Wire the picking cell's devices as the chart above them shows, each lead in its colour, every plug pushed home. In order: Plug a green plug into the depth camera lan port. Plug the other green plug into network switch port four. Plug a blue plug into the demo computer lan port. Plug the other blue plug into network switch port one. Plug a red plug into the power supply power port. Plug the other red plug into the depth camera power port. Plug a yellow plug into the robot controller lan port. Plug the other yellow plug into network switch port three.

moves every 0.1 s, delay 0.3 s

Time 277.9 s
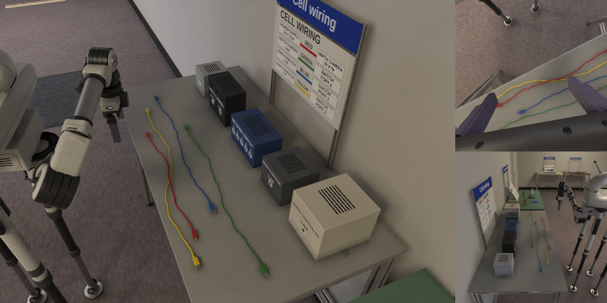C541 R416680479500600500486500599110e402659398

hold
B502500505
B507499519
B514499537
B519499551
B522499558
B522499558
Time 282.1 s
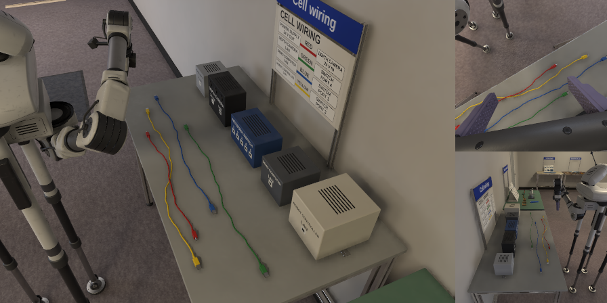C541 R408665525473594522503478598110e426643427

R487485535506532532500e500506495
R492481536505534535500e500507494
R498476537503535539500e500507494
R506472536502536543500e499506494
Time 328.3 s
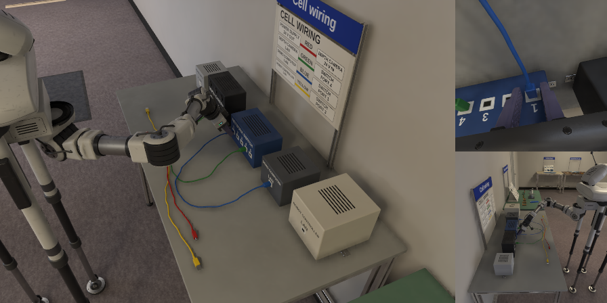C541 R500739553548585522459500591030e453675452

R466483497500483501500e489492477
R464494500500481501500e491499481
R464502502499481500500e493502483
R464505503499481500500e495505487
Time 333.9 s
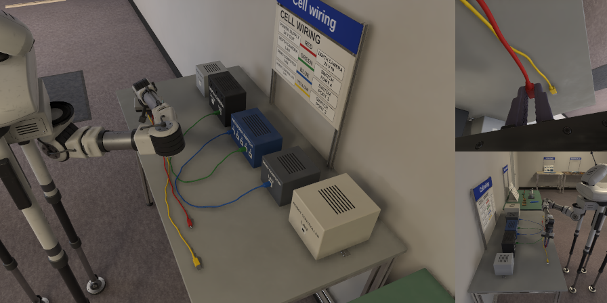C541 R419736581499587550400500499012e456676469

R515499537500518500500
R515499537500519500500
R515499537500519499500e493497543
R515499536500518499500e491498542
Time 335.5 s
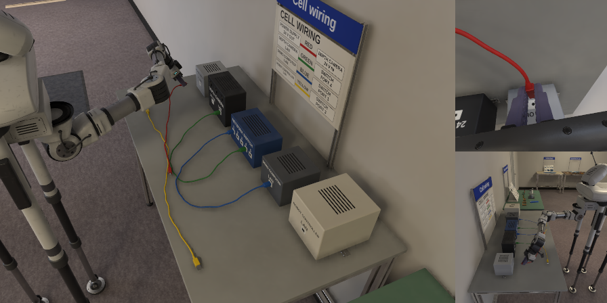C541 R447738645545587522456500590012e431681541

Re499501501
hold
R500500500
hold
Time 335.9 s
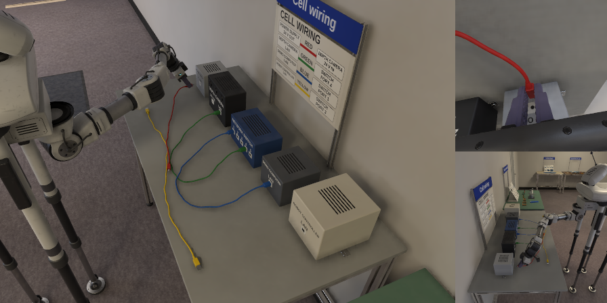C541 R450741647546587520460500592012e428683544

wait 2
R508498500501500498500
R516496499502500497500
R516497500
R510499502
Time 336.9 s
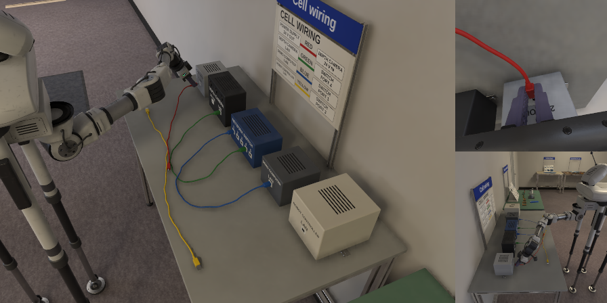C541 R457740647549585521460500591012e428683544

R509500504
R510500504
R509500504
hold
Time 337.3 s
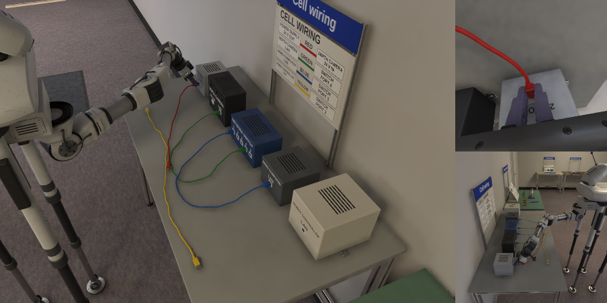C541 R458740648548585521460500592012e427684546

hold
R503500501
R501500500
R500500500
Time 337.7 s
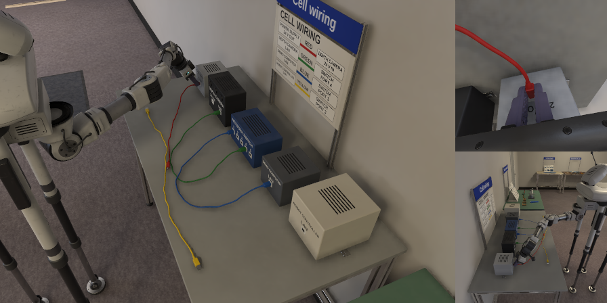C541 R459740649548586520460500592012e426685546

hold
hold
R500500500500500500518
hold
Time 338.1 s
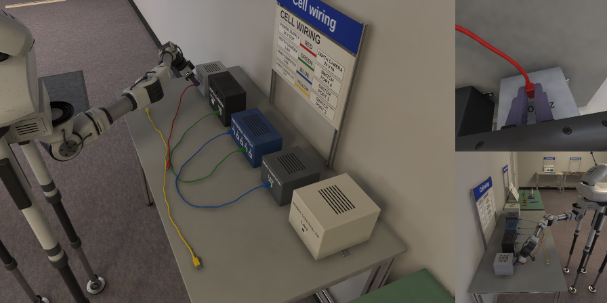C541 R459740649548585521460500592012e427685545

hold
hold
hold
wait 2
Re502513498
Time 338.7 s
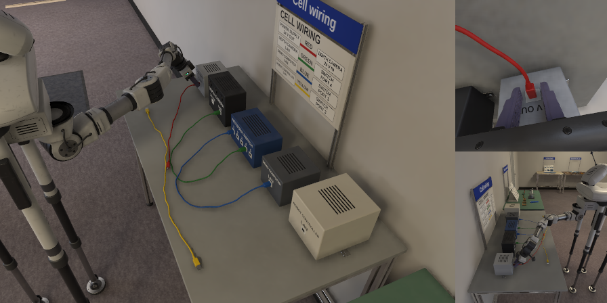C541 R459740648548585521460500592030e427685545

R500501500e503523499
hold
hold
Re496526502
Re494537503
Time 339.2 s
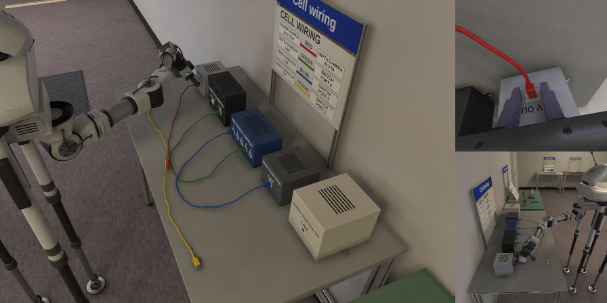C541 R459740649548585521460500592030e428690545

R502504498e494530502
R501501499e493522503
Re490522504
Re489519505
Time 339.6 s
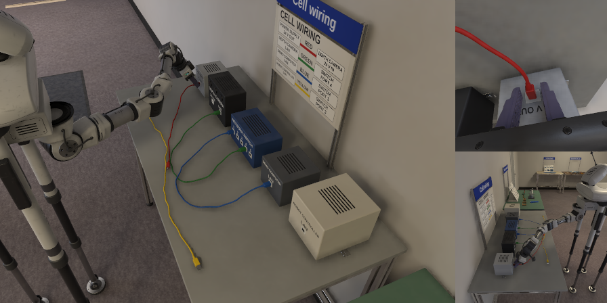C541 R459740649548585522460500591030e426701546

Re488517506
Re487516506
R500501500e486516506
R499501500499500500500e484513507
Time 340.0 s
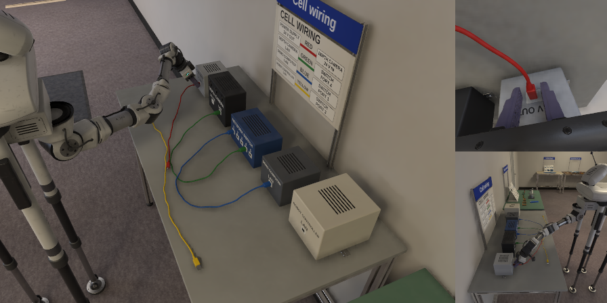C541 R459740649548585522460499592030e421710548

R499501500e483512507
Re483511507
Re483509507
Re483507507
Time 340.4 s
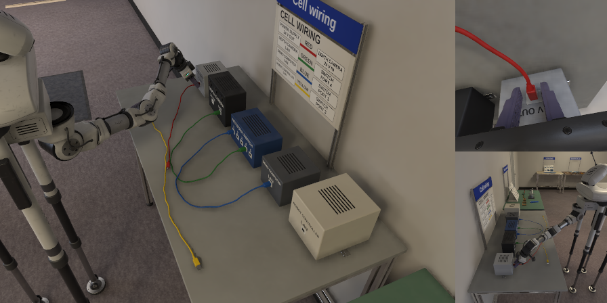C541 R459740648548585521460500592030e414715551

Re481507507
R499501500e482507506
Re482505507
Re481502508
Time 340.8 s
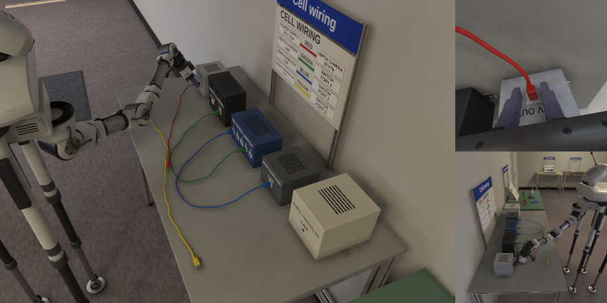C541 R459740648548585521460500592030e407719554

Re481500508
R499500501500499499500e481500508
Re481499508
R499499500e482497508
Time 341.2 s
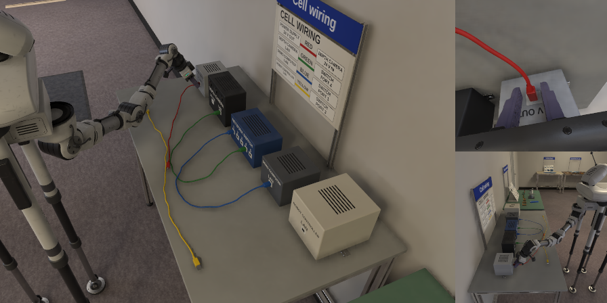C541 R459740648548585521460500592030e399720557

R494490497500504500500e485494507
R488479493500508500500
R484474484500512500500
R483477474499515500500
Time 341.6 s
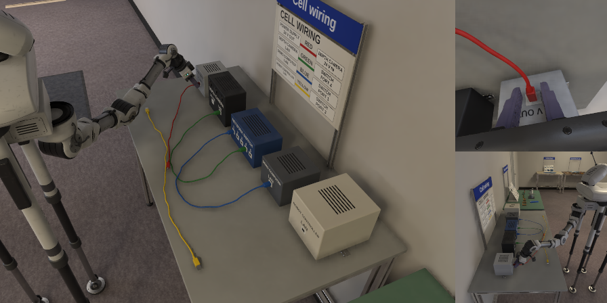C541 R458737648549585520463500593030e391719560

R486486465499518500500
R491496458499519500500e487521495
R494503454499519500500e487524493
R494504453499519501500e486521493
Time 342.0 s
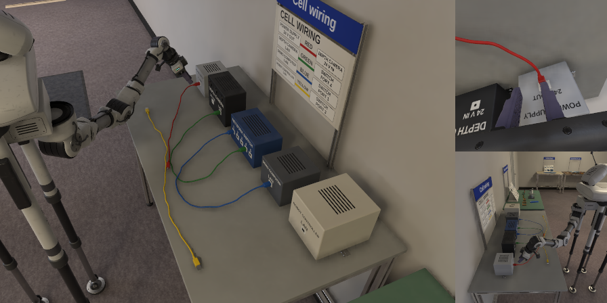C541 R452729637552585510482499598030e386722560

R494504452500520501500e479517495
R494505452500520500500e474513497
R494505452499519500500e472509498
R494504453499519500500e472505500
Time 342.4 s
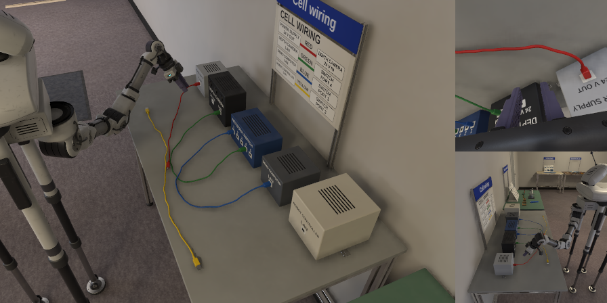C541 R449731614551586494514499599030e379732557

R494504453499519500500e472501501
R494504452499519501500e472498501
R494504452499519501500e473494502
R494504453499520500500e473491503
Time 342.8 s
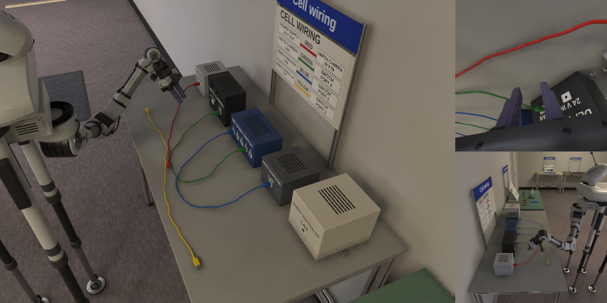C541 R447732596548586481538499593030e366735556

R494504453499520500500e474487504
R495503453499519500500e477485504
R495504453499519500500e486492501
R494504453500519500500e492496500
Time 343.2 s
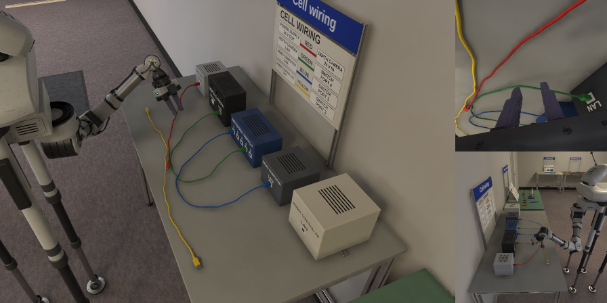C541 R445734575540586468563500578030e354731557

R495504453500519500500e490487504
R495503453500519500500e488476508
R495503453500519500500e494482506
R495503453500519500500e499483506
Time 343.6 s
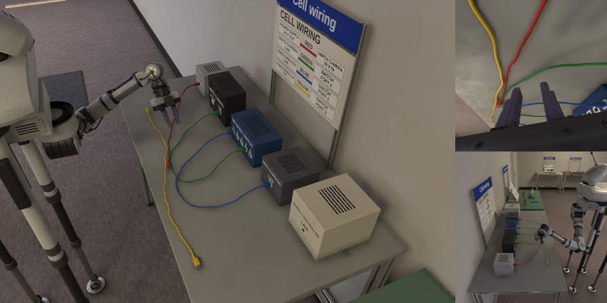C541 R443736554529586459582500557030e349727558

R495504454500518500500e503487506
R495504458500517500500e509496504
R496502465499514500500e511501502
R497502473499511500500
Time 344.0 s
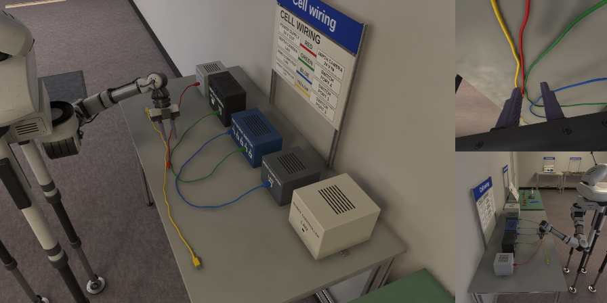C541 R441738533516587453595500532030e347719561

R498501485500506500500
R500500495500502500500
hold
hold
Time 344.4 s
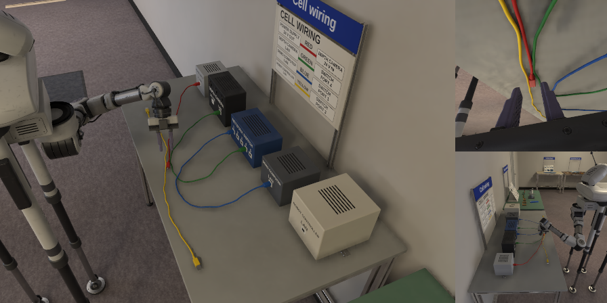C541 R439739522508587451599500515030e351720562

R501504494500502500492
R502508488500504500500
R503511485500505500500
R502513485500505500500
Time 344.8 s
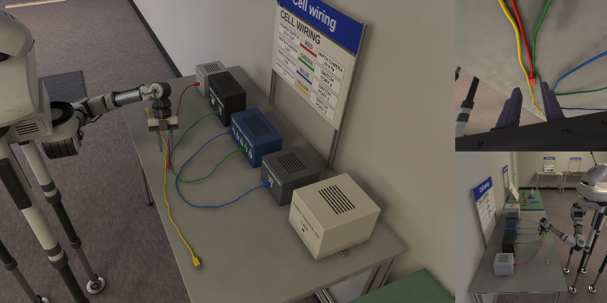C541 R440739521507587451599500514030e352720562

R502513488500504500500
R502512491500503500500
R501511495
R500510497500501500500
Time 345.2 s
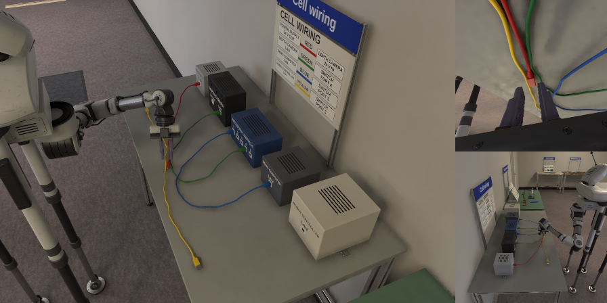C541 R441745514503587450600500506022e356723561

R500508499
R500505500
R500503501
hold
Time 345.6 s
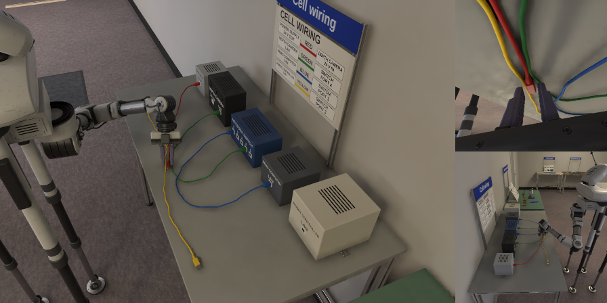C541 R441749513502587450600500505021e356726560

hold
R500503501500500500478
hold
hold
hold
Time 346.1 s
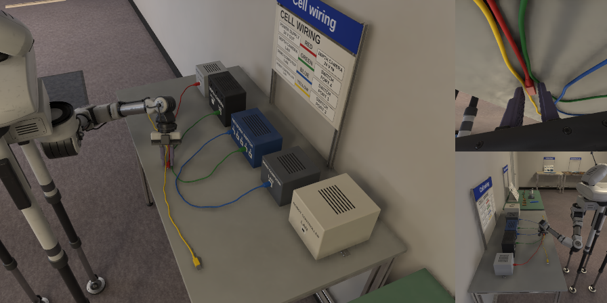C541 R441749513503586450600500505021e356726560

hold
hold
hold
R500503500501500501500
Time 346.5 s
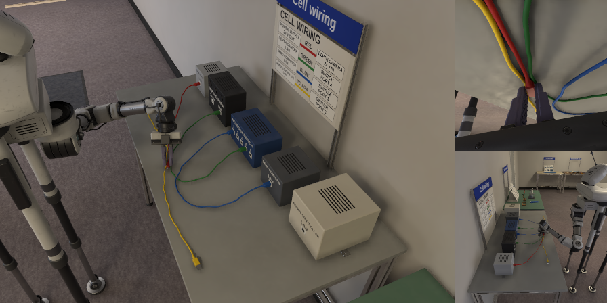C541 R441749513503586450600499505012e356726560

hold
hold
R499490500500496500500e498493502
R500477502500492500500e496487505
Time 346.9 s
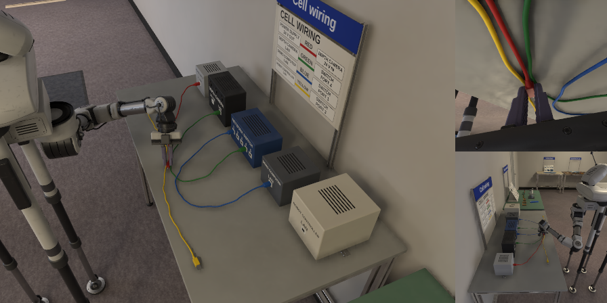C541 R441749513503587450600500505012e356726560

R502469508500488500500e495484505
R503469514500484500500
R505480523500482500500
R507492530500482500500
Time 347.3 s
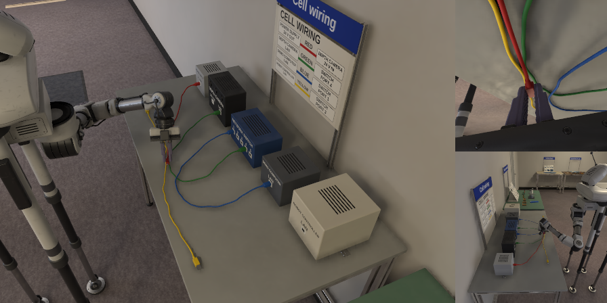C541 R442741515508587451599500516012e354721562

R508498534499481500500
R509500534500481500500e487496499
R509500534500481500500
R508500535500481500500
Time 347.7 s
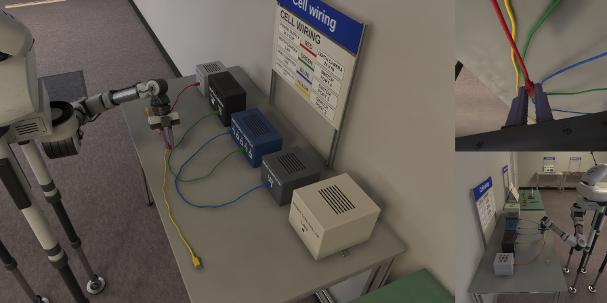C541 R445735529523586455589500546012e349719561

R508500535501481500500
R508500534501482500500
R508500535500482500500
R508500535500481500500e495495500
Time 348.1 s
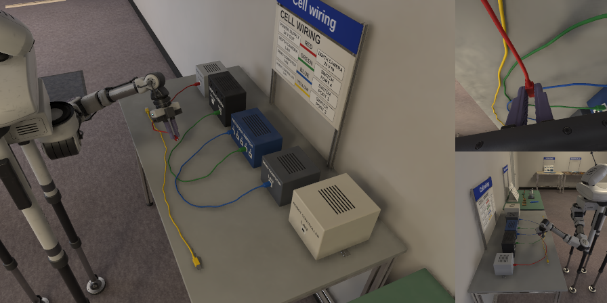C541 R448735542533587463575500567012e345718561

R508500534501481500500e496493501
R508500534501481500500e498495501
R509500534500481500500e500497501
R508500534500482500500e503495502
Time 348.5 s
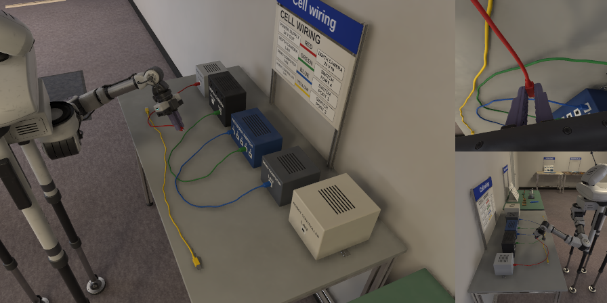C541 R451735557542587473553500585012e343716561

R508500534501482500500e502495502
R508500535501481500500e503496502
R508500535500481500500e505495503
R508500535500481500500e506494503
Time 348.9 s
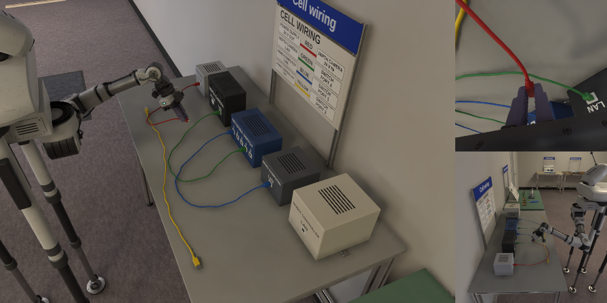C541 R454735572548587486527500596012e344714562

R509500534501481500500e507494503
R508500534501481500500e510493504
R508500534501481500500e510494504
R510501533500482500500e514495504
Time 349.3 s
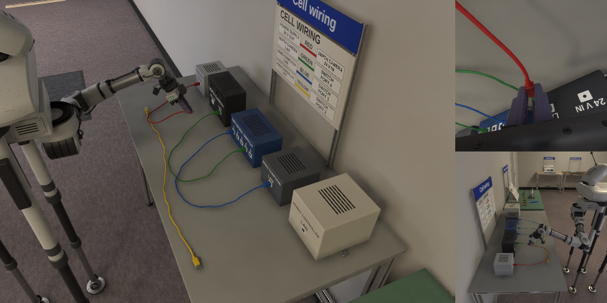C541 R458735589550587502495500600012e347712563

R513507528500483500500e515498503
R516511523501485500500e517498503
R516513515501489500500
R514512508501493500500
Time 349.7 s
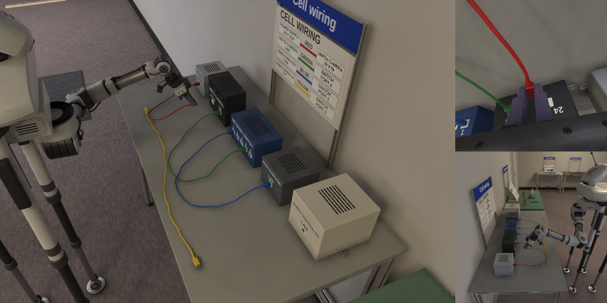C541 R463737603547587515469501595012e353710565

R508507503500496500500
R502502501
hold
hold
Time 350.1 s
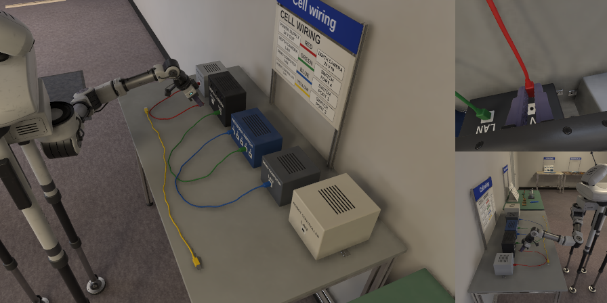C541 R468741607545587520459500591012e359710565

R511496498
R520492497
R518493499500500501500
R510497502
R507499502
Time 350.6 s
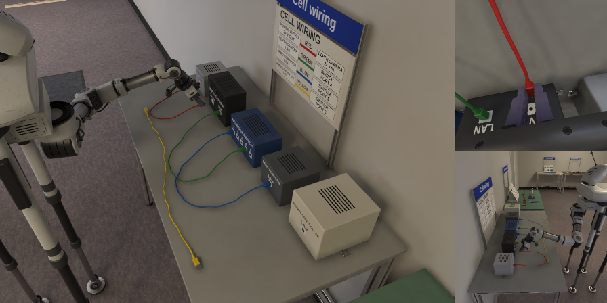C541 R472739606545587520460500591012e363709566

R506500503
R506500503
R507500503
R509499503
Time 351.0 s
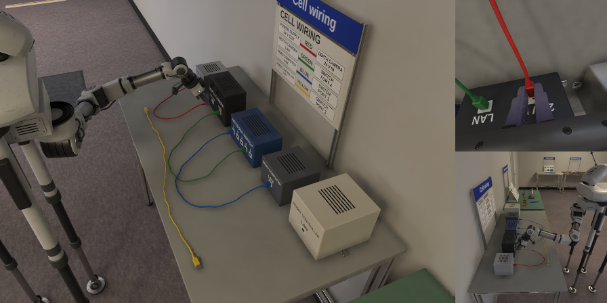C541 R476739607544587520459500591012e367708566

R510499504
hold
hold
R502500501e495499500
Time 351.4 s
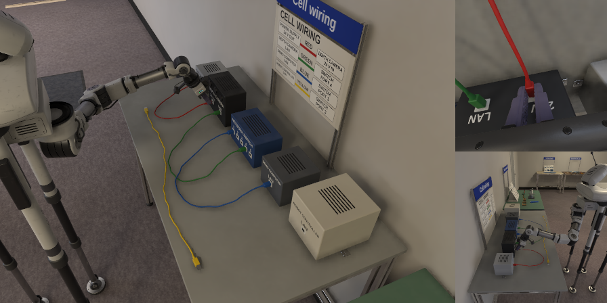C541 R478739608543588519460500591012e370707567

R500500500
R499500499
hold
hold
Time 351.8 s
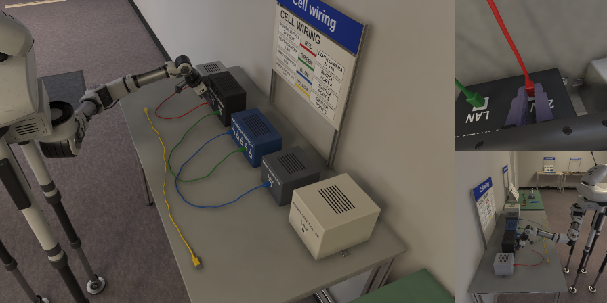C541 R478739608544588519460500592012e369706567

R500499499500500500518
hold
hold
hold
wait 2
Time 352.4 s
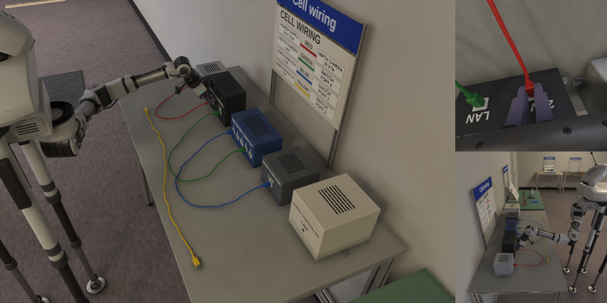C541 R478739608545587520459500591012e369706567

R496494499500502500500
R490483495500505500500
R485476485500509500500
R485474470500512500500
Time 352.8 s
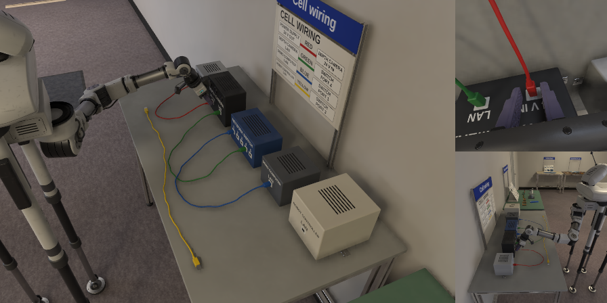C541 R477737607545587519461500592030e368706567

R488482457500514500500e482497500
R494494447499514500500e486502499
R499502443499513500500e491508498
R501504441499513500500e495509498
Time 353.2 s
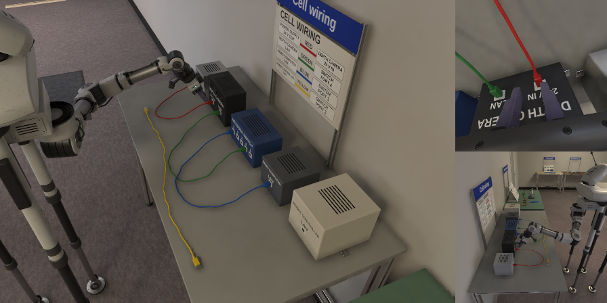C541 R472728598547587514473499596030e360704567

R500505441500513500500e498508498
R500505441500513500500e501508498
R500504441499513500500e503506499
R501504442499513500500e506504500
